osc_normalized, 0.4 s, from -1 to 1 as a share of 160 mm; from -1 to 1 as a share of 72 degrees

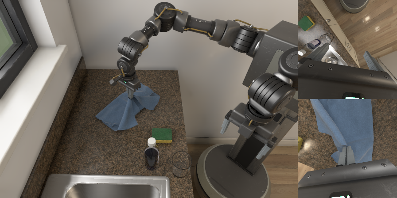R 511 -563 93, -1 1 -100, 9 -100 -1, 2. L 527 -3 308, 0 0 -100, 0 100 0, 110. Camera 974 50 850, -49 -50 -72, -72 69 1

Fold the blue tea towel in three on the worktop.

[0.028, -0.319, -0.299, 0.000, 0.000, 0.000, 1.00, 0.000, 0.000, 0.000, 0.000, 0.000, 0.000, -1.00]
